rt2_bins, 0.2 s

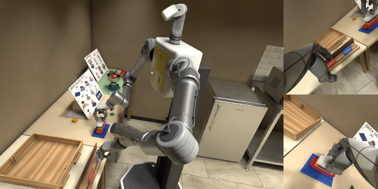R 431 -172 113, 1 0 -100, 90 -44 1, 25, tips 15 29 134, 26 70 136, 7 71 135, -11 46 60. L 422 237 163, 0 0 -100, -88 48 0, 58, tips 12 -14 134, 25 -87 136, 6 -88 135, -11 -44 71. Base. Camera 533 931 951, -29 -83 -48, -95 28 11

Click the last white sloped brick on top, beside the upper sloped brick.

0 129 127 124 128 128 128 229 129 128 127 128 128 128 128 128 128 128 128 128 128 128 128 128 128 128 113 128 128 128 128 128 128 128 128 128 128 128 128 128 128 128
